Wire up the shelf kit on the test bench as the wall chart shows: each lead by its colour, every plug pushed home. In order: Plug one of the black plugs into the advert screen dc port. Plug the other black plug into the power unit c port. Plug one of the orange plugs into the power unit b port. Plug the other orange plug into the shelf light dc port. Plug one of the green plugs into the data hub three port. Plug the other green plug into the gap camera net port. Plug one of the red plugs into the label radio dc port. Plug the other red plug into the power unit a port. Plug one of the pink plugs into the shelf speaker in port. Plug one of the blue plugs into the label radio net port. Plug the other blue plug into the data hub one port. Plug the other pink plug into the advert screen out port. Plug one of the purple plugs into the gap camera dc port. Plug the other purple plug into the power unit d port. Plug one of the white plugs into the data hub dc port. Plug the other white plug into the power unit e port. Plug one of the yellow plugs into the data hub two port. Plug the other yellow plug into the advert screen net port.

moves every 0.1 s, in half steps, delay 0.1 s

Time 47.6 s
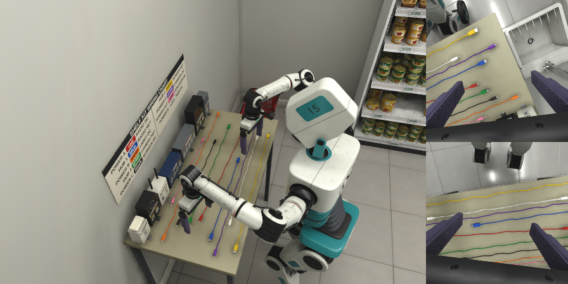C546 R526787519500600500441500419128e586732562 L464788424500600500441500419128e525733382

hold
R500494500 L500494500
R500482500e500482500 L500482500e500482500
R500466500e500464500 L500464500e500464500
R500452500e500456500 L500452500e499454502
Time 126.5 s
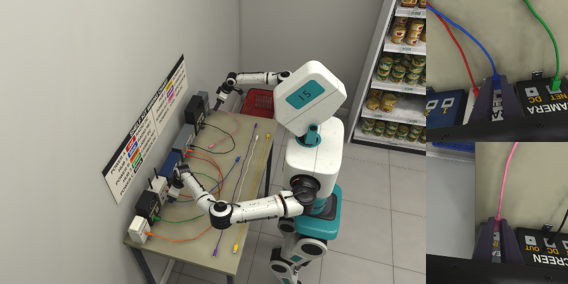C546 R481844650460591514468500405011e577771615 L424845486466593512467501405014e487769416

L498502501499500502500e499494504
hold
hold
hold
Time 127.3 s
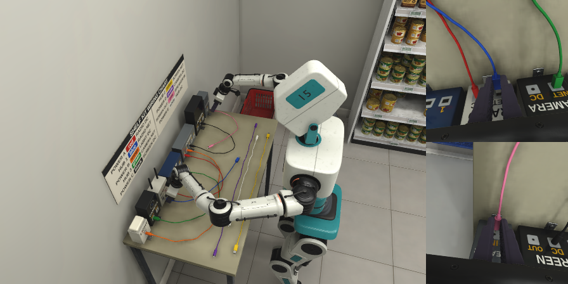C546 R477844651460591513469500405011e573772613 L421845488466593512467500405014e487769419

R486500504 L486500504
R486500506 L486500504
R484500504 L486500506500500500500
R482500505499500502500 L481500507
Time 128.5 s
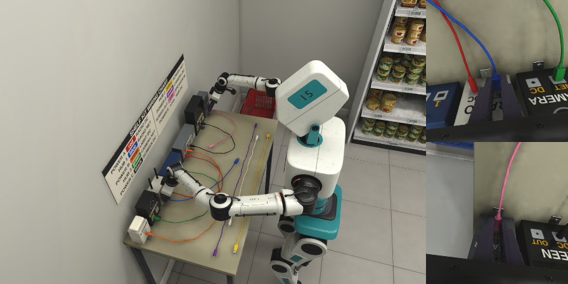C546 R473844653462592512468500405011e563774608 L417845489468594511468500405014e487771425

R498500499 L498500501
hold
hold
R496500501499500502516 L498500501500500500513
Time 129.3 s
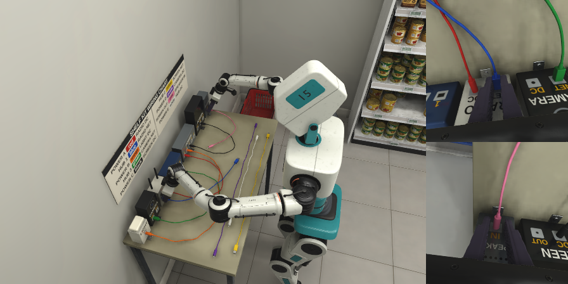C546 R472844653460591513468499405027e566774610 L417845489466594511468500405027e486770423

R502500501
L502498501
R502494499 L506484500
R505486497 L513466498500502500500
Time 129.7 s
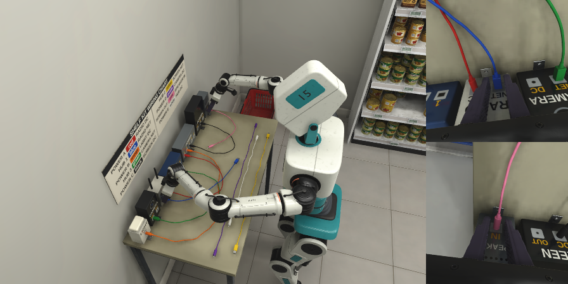C546 R473844653459591513468499405027e567773610 L418844489466594512468500405027e487770423

R509474496501498498500 L524446503500510500500
R511466491501496498505 L535436510500520500505e503462476
R509458484500494500500 L545446525500530500500
R507456477500490500500 L555466534500534500500
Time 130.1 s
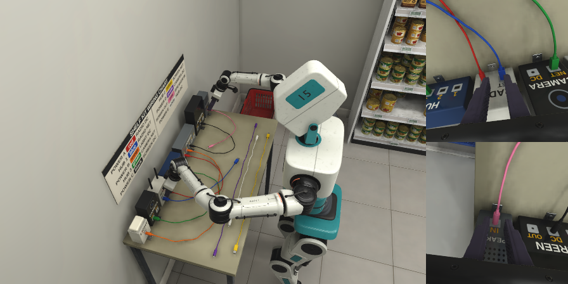C546 R475837650460591512471500404032e571770612 L425832492468593516455500411027e487763418

R505462468501486498500 L561486542500536500500
R501470459499484498500 L563496547500536500500
R500480450498482499500 L567500550501536498500
R498490443498480499500 L569500549501538498500e501494504
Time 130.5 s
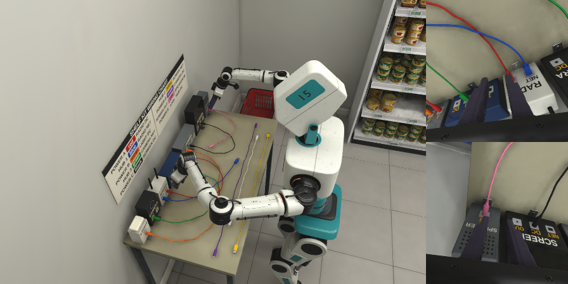C546 R475830642459591507482500402032e574767614 L439830502473593524432500426032e487763417

R498498441499480498500e508492502 L569500549500538500500e500494508
R496498441499482498500 L567500548500536500500
R497498439501482498500 L565500548501536498500
R499502439501480498500 L567502548501536498500
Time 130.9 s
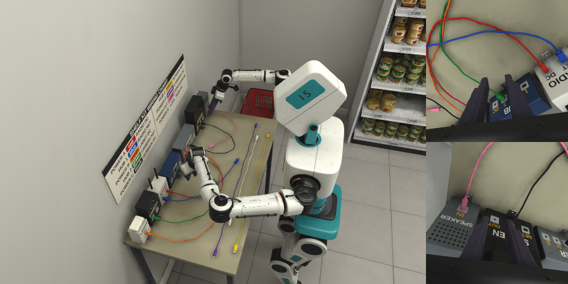C546 R475829629460592502496500400032e576766614 L453830512481593531415500448032e487763419

R497502439498480499500 L567500548500536500500
R497500439498482499500 L567500548500536500500
R497500439499482498500 L567500548500538500500e499500531
R498500441501482498500e492494498 L567500548501536498500e500500529
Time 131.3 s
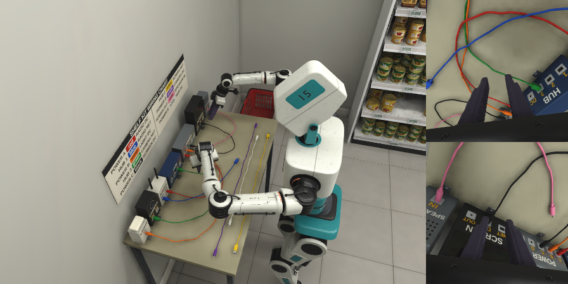C546 R474830615461592496511500401032e576767614 L468830523490593535403500474032e487764426

R499500439501480498500e492490498 L567500548501536498500e500504535
R497498439499480498500 L567500548502536501500e501502540
R499502439499482498500 L568502547500536500500
R497502439500482500500 L566500546500536500500
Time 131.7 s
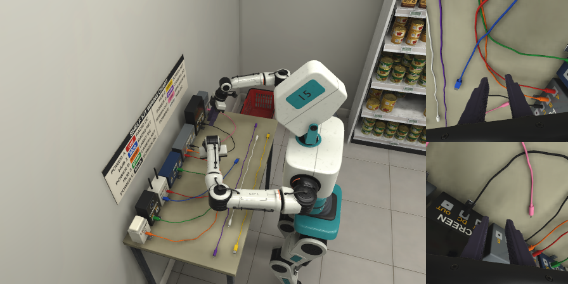C546 R474830602463593490525500403032e574766613 L483830534500593536400500501032e487764434

R496504441500482500500 L567498548501536498500
R498508443501480498500 L567500548501536498500
R498516448501480498500e481502493 L565504548502536501500
R499524454499482498500e483504493 L564510545502536501500
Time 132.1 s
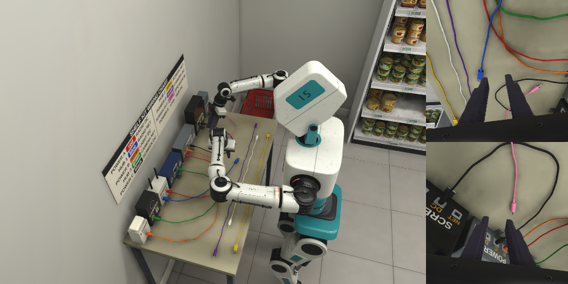C546 R474832590466593486539500408032e571767612 L497830544510593535404500528032e489766445

R498526462498486499500e485508494 L557522541500536500500
R499524473500490500500e491506495 L548532535500534500500
R501516484500492500500 L535530524500524500500
R498506491 L519520514502514501500
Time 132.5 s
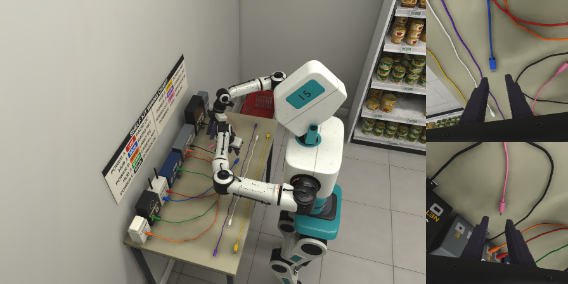C546 R473836584468593483546500411032e568768611 L508836552518593531414500550032e492771456

L509510507
R501502498
L500500500500500500500
hold
R500506500500498500497 L499506498
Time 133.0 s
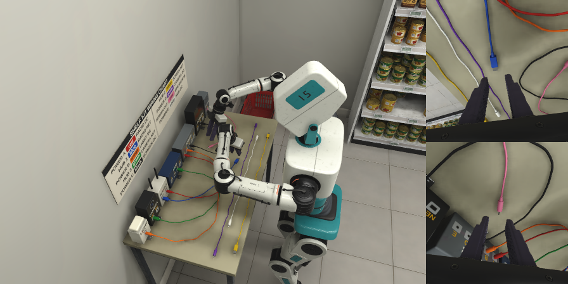C546 R473837583468593482547499412032e568768611 L509837552519593531415500553032e492772457

R499534496502494499500 L500534494
R501562490502490499500 L498562491498502499500
R500560492 L498558493e502526499
R499540498 L499538498e502512501
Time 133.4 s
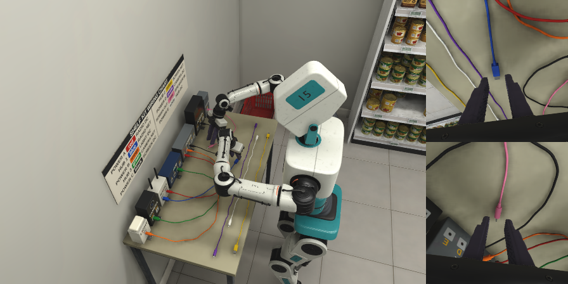C546 R474846582470594482551500414029e567771610 L509846551520593530415501553032e492776456

R500526500 L502528499
R502524501 L502524499
R500522500 L500520500
R500518500 L500518500
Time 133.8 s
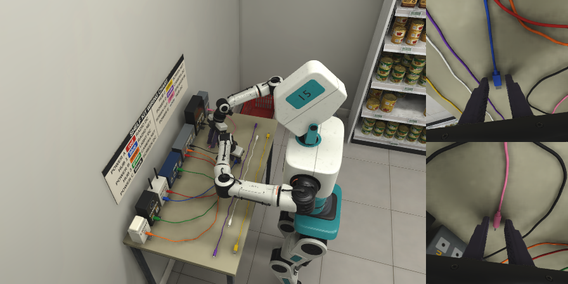C546 R473852581469593482551500414029e566774610 L509852551520593530416501554032e493779456

hold
R500502500
R500500500500498500471 L498500499500500500468
hold
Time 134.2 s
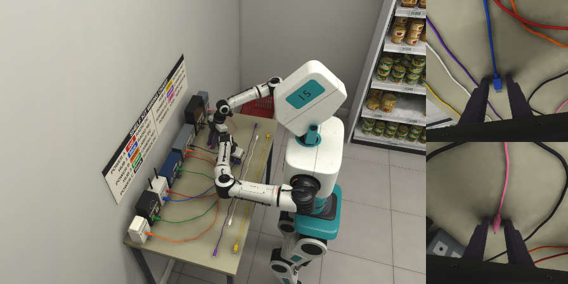C546 R474853581469593482552500414029e566775610 L509854551520593530416500554032e493780456

L500500500
hold
hold
hold
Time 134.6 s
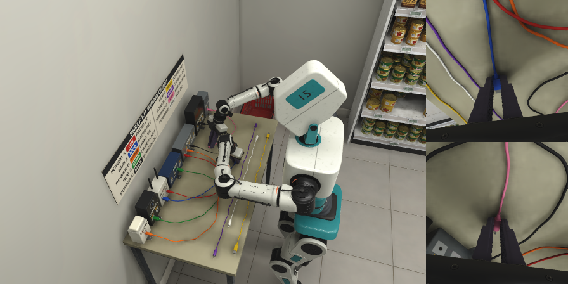C546 R474853581469593482552500415011e566775610 L509854551520593530416501554014e493780456

hold
hold
R502492501500502500500 L501488498
R507484498 L502476492500496500500
R522476496500504500500 L506462481500486500500
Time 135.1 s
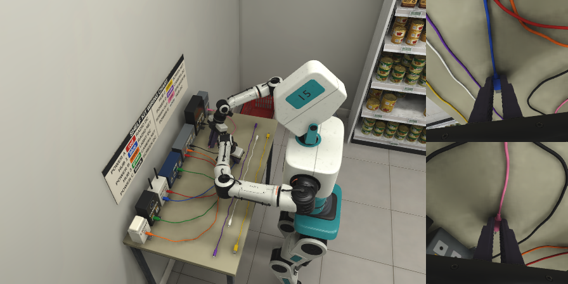C546 R474852581469593482551500414011e567774610 L509851550519593530415501553014e492779455

R538472492500508500500 L511454468500478500500
R557470491500514500500 L513452454500472500500
R572474489498516499500 L510458445500466500500e482458445
R583478486498518499500 L496464441498462499500e484462441
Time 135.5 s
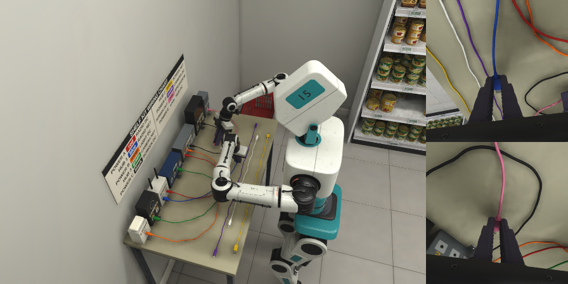C546 R486846580467593485543501410011e578771615 L511841541512593534406499534014e488771444

R585482485499518498500 L484470439499462498500e490468441
R585482485501518498500e570488516 L476474439499462498500
R584482489501520498500e571490512 L468478437498462499500
R577480499498520499500e571492506 L466478436500462500500
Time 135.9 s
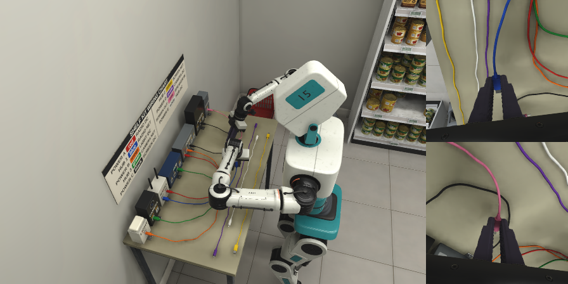C546 R504842577465593490529501404011e594769619 L506835527502593536400500505014e487764431

R567480513498520499500e568496503 L466480438500462500500
R549474533499518498500 L462480443498462499500
R533472551501518498500 L457482448498462499500
R520470568501520498500 L448490464498462499500
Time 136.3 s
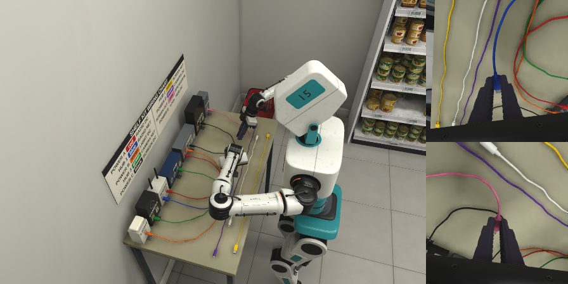C546 R516836584464593494515500401011e608768619 L498831515492593535403500476014e487761418

R509470577500520500500 L440496478498462499500
R492476577500520500500 L432502491500462500500
R477484572500520500500 L426506496499462502500
R458494567500520500500 L424508497499462502500
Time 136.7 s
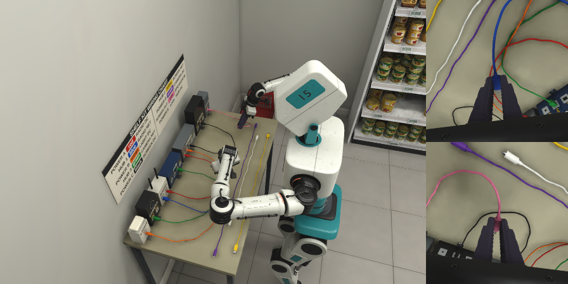C546 R515831600464593499500499400011e612768619 L484831512482593531414500449014e488761416

R445500561502520501500 L423506499500462500500
R436506557502520501500 L425506499500462500500
R432508555502520501500e438492499 L425506499499462502500
R430510557502520501500e432490497 L425506499499464502500e498500520
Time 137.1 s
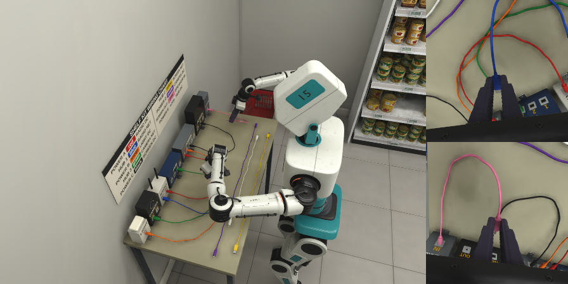C546 R501832613465593505485499401011e600767619 L467832511474593524432500427014e487762420

R428508556501520502500 L426506497500464500500e499496527
R431514553502518501500 L426506497502462501500
R434520550502516501500 L425508499501462502500
R434528541501512502500 L426518504499468502500
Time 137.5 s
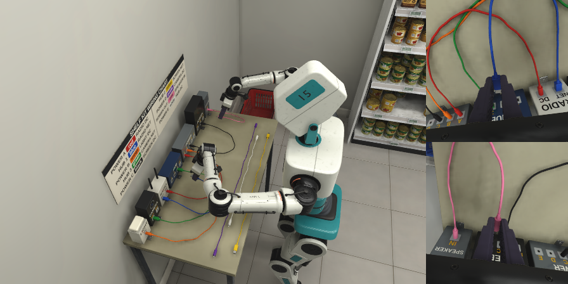C546 R486835624466593510471500404011e584767617 L451834511468593516455500411014e487763426

R438538534501508502500 L427528508499476502500
R449542525 L432540512499484502500
R460538516 L442546514
R473526509 L459538513501498502500
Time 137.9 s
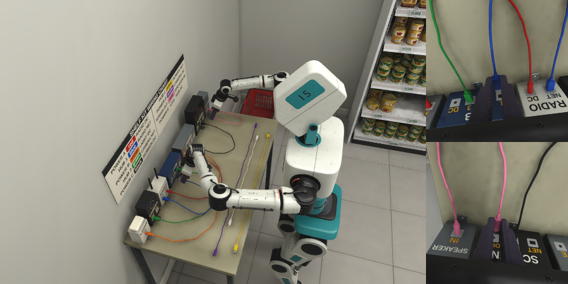C546 R475843630466593511468500405011e572771613 L436842513467594511467500406014e487769436

R484514504500500500500 L476522510
R496506501 L491510504
L498502501
R500500500
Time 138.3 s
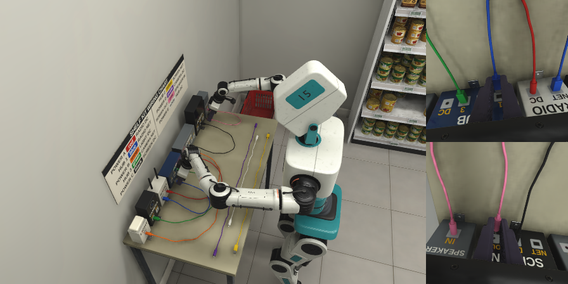C546 R473845630466593511468500405011e570772612 L433845514466593512467500405014e487771438

hold
hold
R493500502 L493500504
R486500504 L486500506499500498500
R484502506 L486500506
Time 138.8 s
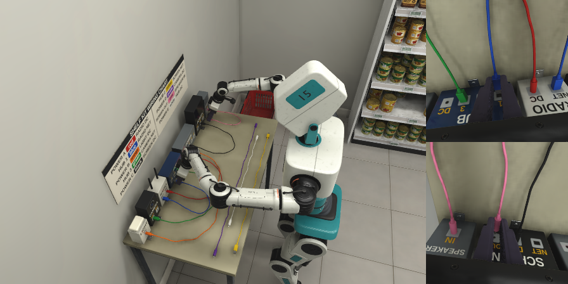C546 R471845631466593511468500405011e568772611 L432845515466593512467500405014e487771440

R486502506 L486500504
R486500504 L486500504
R486498504 L486500506
R486500504 L486498506
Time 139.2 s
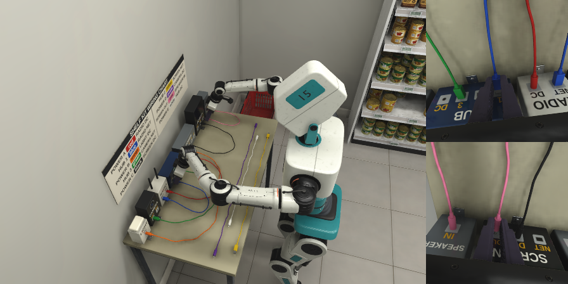C546 R468845632466593511468500405011e564773609 L429845515467594511468500405014e488772443

R482500505e482494489 L483500508501500502500
R479500507 L481500507
R477500506 L479500508
R474500509 L474500509
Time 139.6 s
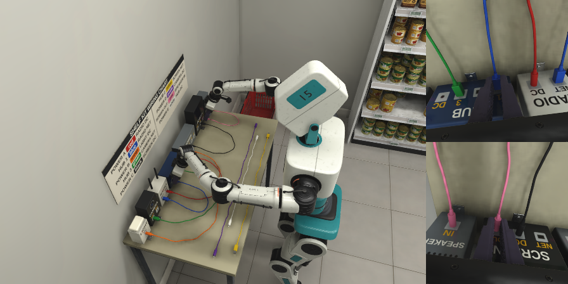C546 R467845633467594511468500405011e560772606 L427845516467594511468500405014e489773446

R473500509 L474500511
R477500508
R479500507 L479500508
R489500503 L488500505e495492490
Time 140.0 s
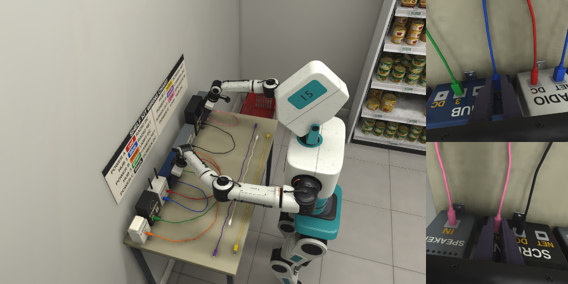C546 R466845633468594511468500405011e558773605 L427845516468594510468499405014e489773448

R498500499 L498500501e493490481
R500500500 L499500502e496492484
hold
R498500499
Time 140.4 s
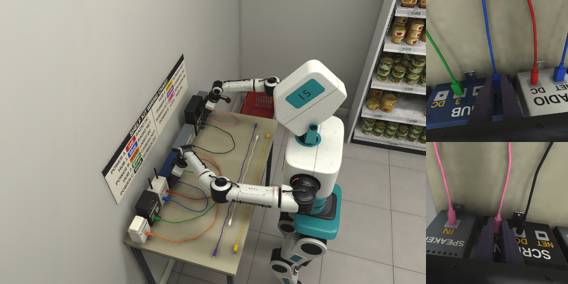C546 R466845633466593511468500405011e561772607 L427845516466594511468500405014e488771445

hold
R498500499500500500516 L499498502500500500513
hold
hold
R500500500499500502500
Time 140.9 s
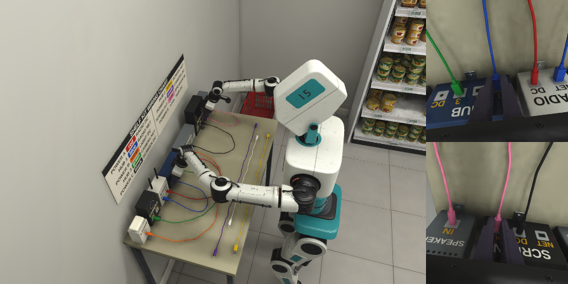C546 R466845633466593512468500405021e561772607 L427845516467594511468500405014e489771446

hold
hold
R502498501 L501498498
R507484498 L506484495
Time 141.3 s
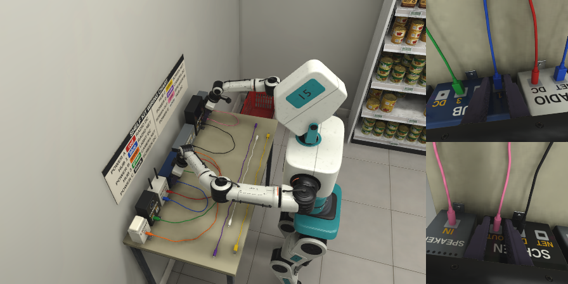C546 R466845633465593511468500405027e562772607 L427845517466593511468500405027e489771445

R514466496500504500500 L513464491500496500500
R525446493500512500500 L521442479500488500500
R535438493500522500505 L525432463500478500505
R542448491500530500500 L532446445500470500500
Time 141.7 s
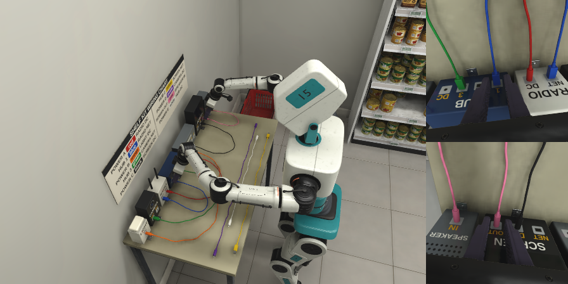C546 R470836632466593514462500408027e568767611 L430836513465593509474500404027e487765439

R550464492500534500500 L536470431500464500500e496470441
R557482491500536500500 L537488421501462498500e499476439
R563494491498538499500e544490515 L539496415499462498500e501484438
R567500490499538498500e540492514 L541502414499462498500e504492437
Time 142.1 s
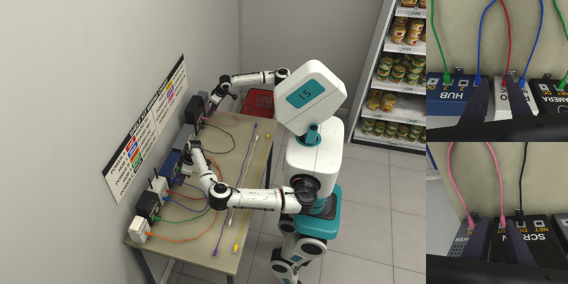C546 R482830630470593522439500420032e578764615 L438829498464593501500501400032e487760425

R567500490499538498500e540494512 L541502414500462500500e505494439
R568502488500538500500e541494510 L541502414498462499500e508490444
R567500490500538500500e539500509 L541502414499462498500
R567500490498538499500e533504507 L541502414499460498500
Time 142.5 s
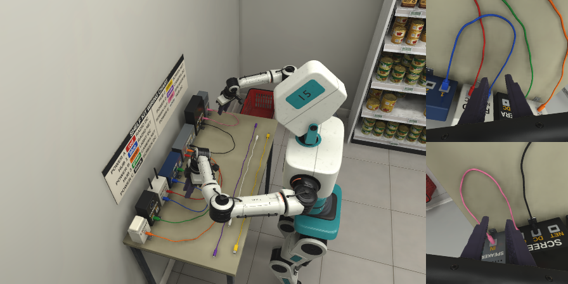C546 R496830628478593530419500441032e587763617 L447829480465593490528501404032e489758412

R567500490498538499500e534500506 L541500414499460498500
R568500488499536498500 L541500414498462499500
R568500488501536498500 L541502414498462499500
R567500490500538500500 L541502416501462498500
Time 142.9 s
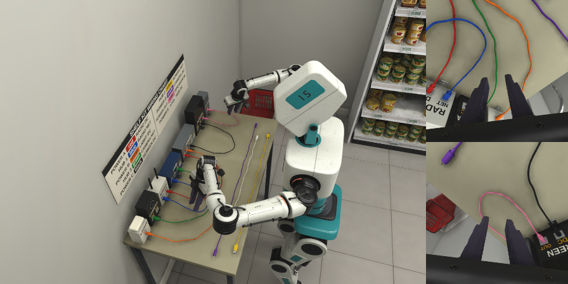C546 R511830625487593534406500465032e594763619 L456829461469593480554500416032e493758399

R567502490498538499500 L541500416501462498500
R568500488499538498500 L541500414498462499500
R568500488501538498500 L541500414498462499500
R565506490500536500500 L541502416498462499500e534502445
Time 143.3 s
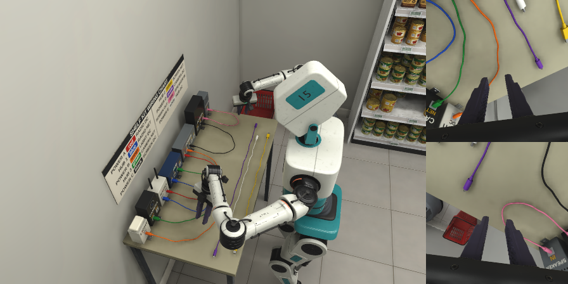C546 R526830623497593537400499493032e601765619 L465830442476593473576501435032e499760386

R561512490500536500500 L540506420498462499500
R555526491498536499500 L537522428499464498500
R546534492499534498500 L531536436499466498500
R533528495501526498500 L521532456500474500500
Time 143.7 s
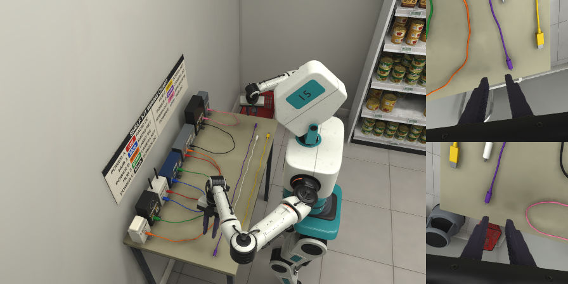C546 R539834621507593536402499521032e606767619 L474833426485593467591500459032e507763375

R520518497500514500500 L511522476500486500500
R509510498500506500500 L505510489498494499500
hold
L499500502500500500500
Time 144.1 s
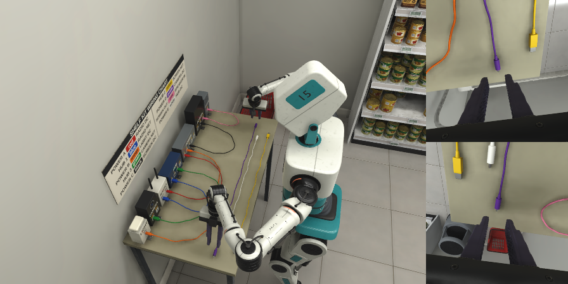C546 R543837621510593535405499530032e607767619 L476837421488593465595500468032e508764373

hold
R500504500500500500497 L500506500500500500497
R501534498498500499500 L501534496
R499562496498502499500 L502562492
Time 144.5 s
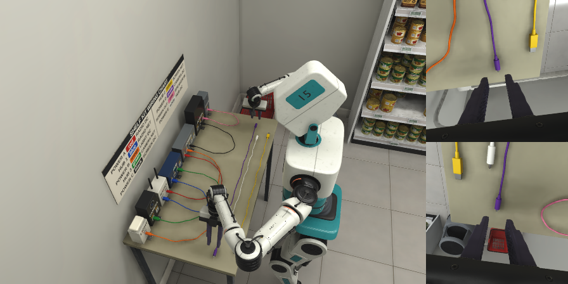C546 R543838621511593535405499530032e606768619 L476838421488593466595500468032e508765374

R499558498 L500560494
R501538498e493502502 L499540498502500501500
R500528500e500500500 L500528500
R498524499e498502501 L502524501
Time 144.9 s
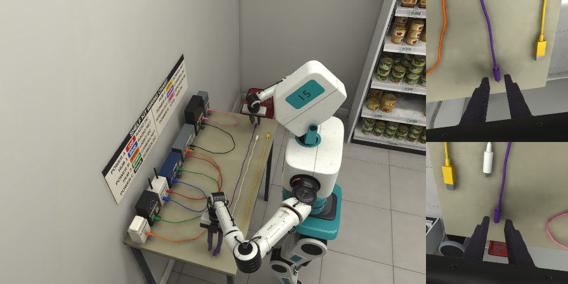C546 R543849620512593534405500531029e605769619 L476848420489593466595500468029e508768374

R500520500e498504499 L500522500
R500514500e498500501 L500516500
R500510500 L500508500
hold
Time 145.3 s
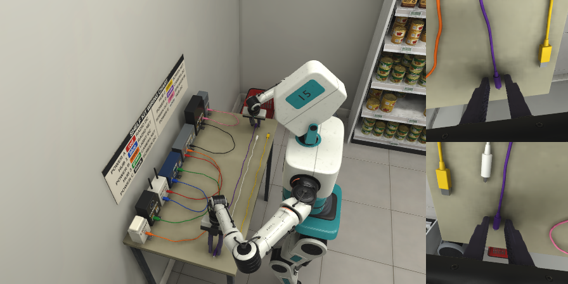C546 R543853620511593534405500531029e604769619 L477853420489593466595500468029e507769374

R500500500
R500500500498500499471 L500500500500500500471
hold
R500500500
